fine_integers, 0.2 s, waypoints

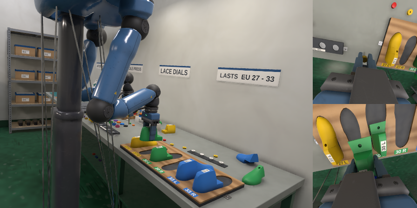R 229 -168 120, 0 0 -100, -4 -100 0, 51. L 278 120 167, 15 -1 -99, 0 -100 1, 16. Base. Camera -360 -991 436, 59 79 -15, 80 -59 9
22934,-16804,11951,-31395,661,16,5099,27788,11981,16710,31221,78,2434,1626,0,0,0

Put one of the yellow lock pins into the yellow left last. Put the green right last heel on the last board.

22958,-16806,12037,-31393,655,12,4131,27812,11985,16708,31225,74,2440,0,210,-1304,0
